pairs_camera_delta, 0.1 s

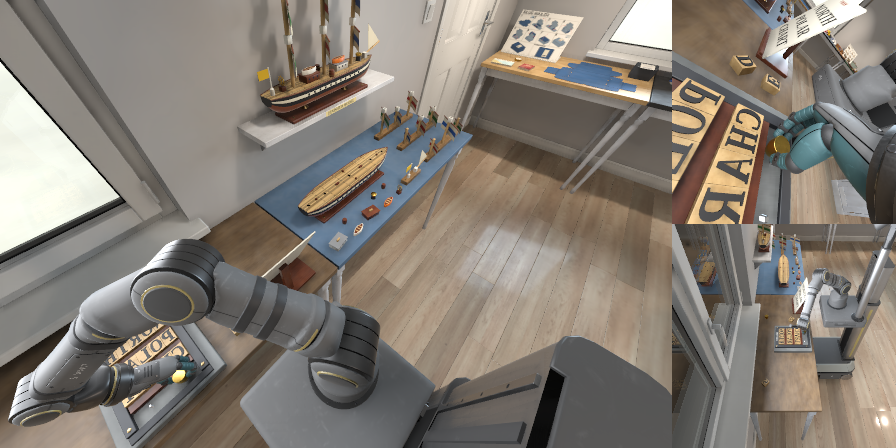R -352 337 568, 0 64 76, 90 -33 28, 20, tips 8 23 104, 21 54 105, 6 58 105. Base. Head -48 50. Camera 696, 0 -65 -76

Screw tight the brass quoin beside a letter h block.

position x=+1 y=+0 z=-2 rotation rx=-0.1 ry=+0.4 rz=+0.3 grip=+2 thumb thumb_x=-1 thumb_y=-1 thumb_z=+0 index index_x=+0 index_y=+0 index_z=+0 middle middle_x=+0 middle_y=+2 middle_z=+0 | base forward=+0 left=+0 turn_left=+0.0 | head pan=+0.1 tilt=+0.0
